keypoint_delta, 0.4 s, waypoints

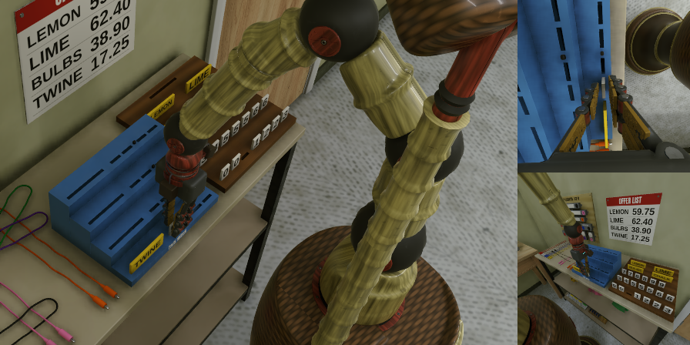R 30 1245 888, 0 100 0, 82 0 -57, 18. Camera 1302, 13 76 64, 99 -17 0

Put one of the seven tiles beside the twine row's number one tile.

R509451534504500498496500503
